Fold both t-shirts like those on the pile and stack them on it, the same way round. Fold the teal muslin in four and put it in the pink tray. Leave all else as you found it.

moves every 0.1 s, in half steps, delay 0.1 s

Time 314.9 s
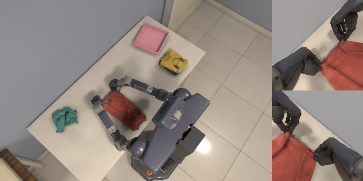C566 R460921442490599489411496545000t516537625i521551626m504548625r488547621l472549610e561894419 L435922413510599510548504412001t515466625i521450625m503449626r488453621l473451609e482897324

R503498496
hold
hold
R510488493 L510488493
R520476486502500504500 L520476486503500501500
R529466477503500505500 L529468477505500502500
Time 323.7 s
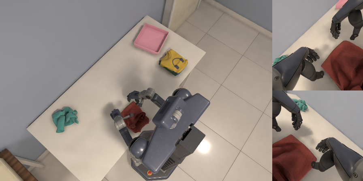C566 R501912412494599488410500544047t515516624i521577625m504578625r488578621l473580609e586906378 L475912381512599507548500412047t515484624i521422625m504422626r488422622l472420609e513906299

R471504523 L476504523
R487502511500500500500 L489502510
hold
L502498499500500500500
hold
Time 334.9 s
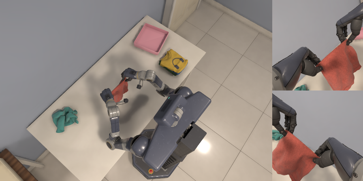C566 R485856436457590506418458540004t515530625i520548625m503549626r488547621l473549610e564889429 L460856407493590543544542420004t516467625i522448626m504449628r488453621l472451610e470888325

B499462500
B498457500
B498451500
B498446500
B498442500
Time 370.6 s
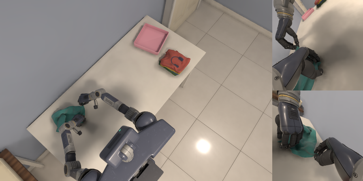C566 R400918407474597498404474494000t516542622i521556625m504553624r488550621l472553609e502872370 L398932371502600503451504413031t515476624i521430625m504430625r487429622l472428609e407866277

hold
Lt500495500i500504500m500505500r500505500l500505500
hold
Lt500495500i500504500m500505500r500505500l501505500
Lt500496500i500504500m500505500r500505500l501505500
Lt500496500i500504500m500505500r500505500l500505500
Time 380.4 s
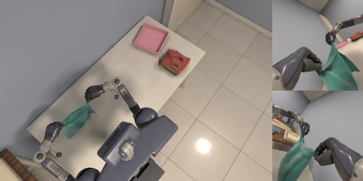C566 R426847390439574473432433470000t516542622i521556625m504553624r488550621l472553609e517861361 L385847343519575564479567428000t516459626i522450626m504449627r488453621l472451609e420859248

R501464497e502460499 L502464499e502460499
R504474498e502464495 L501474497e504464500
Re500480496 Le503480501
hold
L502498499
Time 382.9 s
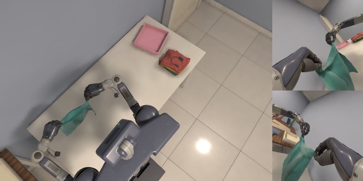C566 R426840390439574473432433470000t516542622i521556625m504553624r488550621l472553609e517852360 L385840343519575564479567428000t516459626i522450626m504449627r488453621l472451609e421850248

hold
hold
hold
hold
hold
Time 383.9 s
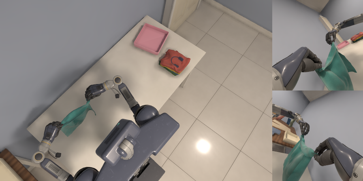C566 R428841388439574473432433470000t516542622i521556625m504553624r488550621l472553609e518852358 L386841341518574564479567428000t516459626i522450626m504449627r488453621l472451609e423851248

R539512479 L528512466
R537512480 L528512466
R537514480 L526512467
R537514480 L526514467
R537512480 L526512467
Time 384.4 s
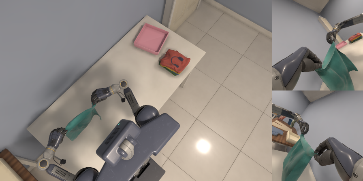C566 R438845382439574473432433470000t516542622i521556625m504553624r488550621l472553609e521855348 L394845332518574564479567429000t516459626i522450626m504449627r488453621l472451609e436855248

R536510478 L527512469502500499500
R530508483 L521510474
R519506489 L515506481
R511504495
R504500498 L503500496
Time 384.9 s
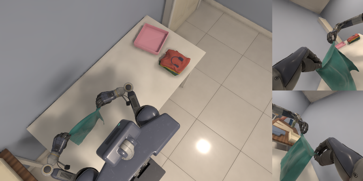C566 R445848378439574473432433470000t516542622i521556625m504553624r488550621l472553609e522856340 L399848325519574565480568429000t516459626i522450626m504449627r488453621l472451609e447856251

hold
hold
hold
hold
hold
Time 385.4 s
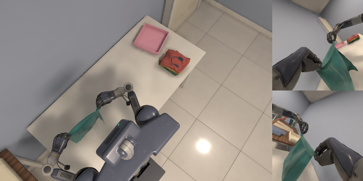C566 R445848378439574473432433470000t516542622i521556625m504553624r488550621l472553609e522856340 L399848325519574565480568429000t516459626i522450626m504449627r488453621l472451609e447856251

hold
hold
hold
hold
hold
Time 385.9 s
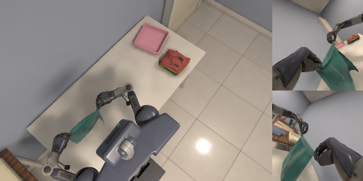C566 R445847378439574473432433470000t516542622i521556625m504553624r488550621l472553609e522856340 L399848325519574565480567429000t516459626i522450626m504449627r488453621l472451609e447856251

hold
hold
hold
hold
hold
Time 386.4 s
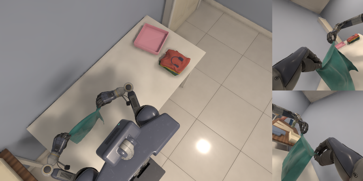C566 R445847378439574473432433470000t516542622i521556625m504553624r488550621l472553609e522856340 L399848325519574565480568429000t516459626i522450626m504449627r488453621l472451609e447856251

hold
hold
hold
hold
hold
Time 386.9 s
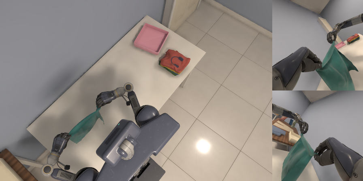C566 R445847378439574473432433470000t516542622i521556625m504553624r488550621l472553609e522856340 L399848325519574565480568429000t516459626i522450626m504449627r488453621l472451609e447856251

hold
hold
R506502499 L502502495
R512504501 L499504489
R512504503 L500504487
R512504501 L501504488
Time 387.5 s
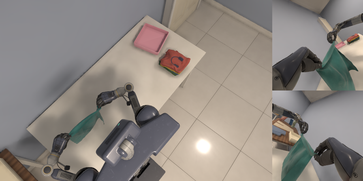C566 R446848379439574473432433470000t516542622i521556625m504553624r488550621l472553609e522856339 L399848324519574565480568429000t516459626i522450626m504449627r488453621l472451609e447856251

L501502493
R504500500
hold
hold
hold
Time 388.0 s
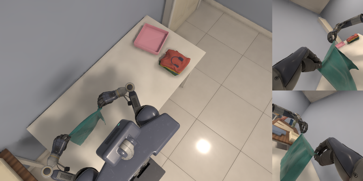C566 R448849379439574473432433470000t516542622i521556625m504553624r488550621l472553609e522856339 L399849323519574565480568429000t516458626i522449626m504449627r488453621l472451609e448856251

hold
hold
hold
hold
hold
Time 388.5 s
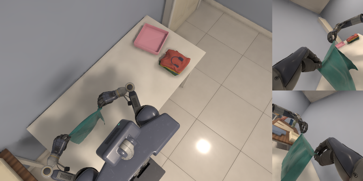C566 R448849379439574473432433470000t516542622i521556625m504553624r488550621l472553609e522856339 L399849323519574565480568429000t516458626i522449626m504449627r488453621l472451609e448856251

hold
hold
hold
hold
hold
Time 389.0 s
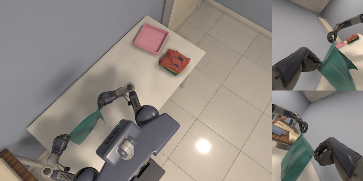C566 R448849379439574473432433470000t516542622i521556625m504553624r488550621l472553609e522856339 L399849323519574565480568429000t516458626i522449626m504449627r488453621l472451609e448856251

hold
hold
hold
hold
hold
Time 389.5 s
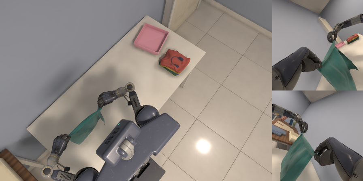C566 R448849379439574473432433470000t516542622i521556625m504553624r488550621l472553609e522856339 L399849323519574565480568429000t516458626i522449626m504449627r488453621l472451609e448856251

hold
R502500499497506499500
R502500499492514497500
R501498497488520493500
R503498496485526492500
R504498498483528493500
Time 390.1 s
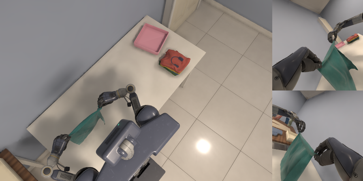C566 R447849379439575474428434480000t516542622i521556625m504553624r488550621l472553609e522857335 L399849323519574565480568429000t516458626i522449626m504449627r488453621l472451609e448856251

R502498499483526493500
R502498499483526493500
R502500499482528491500
R501500497482528491500
R503498496483526493500
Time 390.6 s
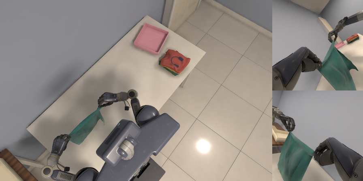C566 R448849379438575478422439511000t515542622i521556625m504553624r488550621l472553609e522856324 L399849323519574565480568429000t516458626i522449626m504449627r488453621l472451609e448856251

R503498496483526493500
R502498499483526493500
R502498499487522495500 L502500499
R502498499491514495500
R502500499496506497500
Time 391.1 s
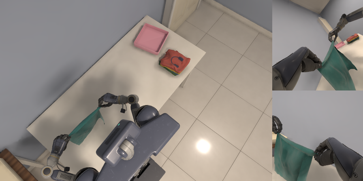C566 R448849379438576481424448539000t515542622i521556625m504553624r488550621l472553609e523854315 L399849323519574565480568429000t516458626i522450626m504449627r488453621l472451609e448856251

R502500499
hold
hold
hold
hold
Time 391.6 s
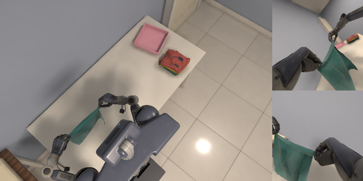C566 R448849379439577481424450542000t515542622i521556625m504553624r488550621l472553609e523854314 L399849323519574565480568429000t516458626i522450626m504449627r488453621l472451609e448856251

hold
R498500501497500495500 L500500500498500501500
R495500504494502487500 L496500502
R493500508490502480500 L492500506498500501500
R489500510488502475500 L491502509498500501500
R488500512487502473500 L491502509498500501500
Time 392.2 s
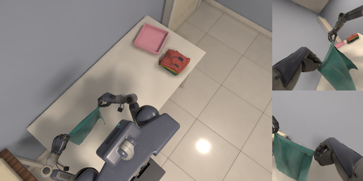C566 R447849380445581478421458545000t515542622i521556625m504553624r488550621l472553609e523855320 L397849324518575564479567428000t516458626i522449626m504449627r488453621l472451609e446856251

R488500512488502475500 L490502507498500501500
R488500512488502475500 L490502507498500501500
R489500510487502473500 L490500507498500501500
R489500510487502473500 L490500507496500502500
R487500511488500475500e487488579 L490502507
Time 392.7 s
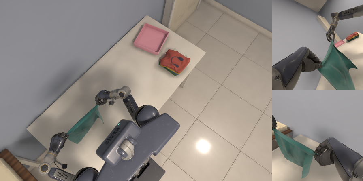C566 R444850383467588467414486550000t515542622i521556625m504553624r488550621l472553609e522856340 L394850326518576562479565427000t516458626i522449626m504449627r488453621l472451609e441856249

R488502512488500475500 L490502507498500501500
R491502513490502474500 L490502507498500501500
R489502510490502474500 L490502507498498501500
R489502510488502475500 L491502504498498501500
R491500509490502480500 L495500503498500501500e482496491
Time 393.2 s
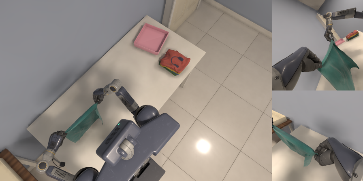C566 R441851386489590457415513551000t515542622i521556625m504553625r488550621l472553609e517852360 L391851329517578561479563425000t516458626i522449626m504449627r488453621l472451609e437855248

R494498505494500487500 L496500502
R498498501497500495500 L497500499
hold
hold
R504498498500500500500
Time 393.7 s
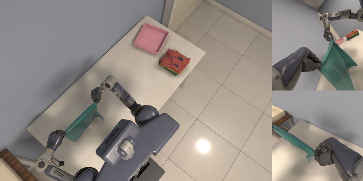C566 R439851387498588452418526550000t515542622i521556625m504553625r488550621l472553609e513848367 L389852330517578560478562425000t516458626i522449626m504449627r488453621l472451609e435854247

L502498499
hold
hold
hold
hold
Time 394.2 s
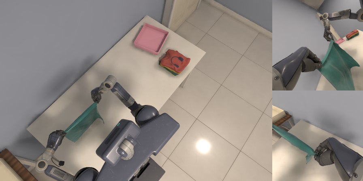C566 R439851387498588452418526550000t515542622i521556625m504553625r488550621l472553609e513848367 L389851330517578560478562425000t516458626i522449626m504449627r488453621l472451609e435854247

hold
hold
hold
hold
hold
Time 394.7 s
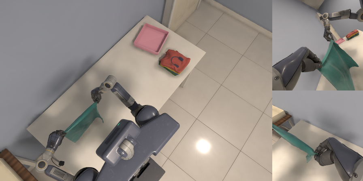C566 R439851387498588452418526550000t515542622i521556625m504553625r488550621l472553609e513848367 L390851330517578560478562425000t516458626i522449626m504449627r488453621l472451609e435854247

hold
hold
hold
hold
hold
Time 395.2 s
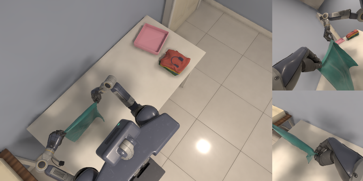C566 R439851387498588452418526550000t515542622i521556625m504553625r488550621l472553609e513848367 L390851330517578560478562425000t516458626i522449626m504449627r488453621l472451609e435854247

hold
hold
hold
hold
hold
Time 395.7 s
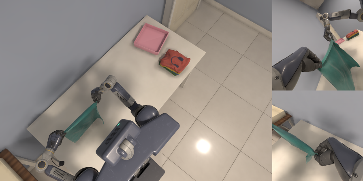C566 R439851387498588452418526550000t515542622i521556625m504553625r488550621l472553609e513848367 L390851330517578560478562425000t516458626i522449626m504449627r488453621l472451609e435854247

hold
hold
hold
hold
hold
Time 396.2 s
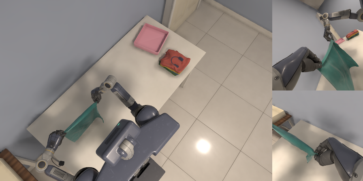C566 R439851387498588452418526550000t515542622i521556625m504553625r488550621l472553609e513848367 L390851330517578560478562425000t516458626i522449626m504449627r488453621l472451609e435854247

hold
hold
R504500498 L504498498
R512502497 L512498497
R522506496 L522500494
R535508494500498500500 L534500492
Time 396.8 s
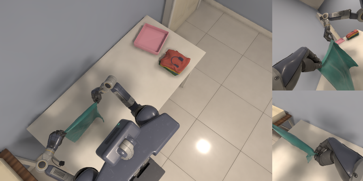C566 R440851387498588452418526550000t515542622i521556625m504553625r488550621l472553609e514849366 L390851330517578560478562425000t516458626i522449626m504449627r488453621l472451609e436855247

R542510491 L542500491498500501500
R545510492500498500500 L544498490
R545512492 L545500492
R545512492500498500500 L545500492
R544512490 L542500491
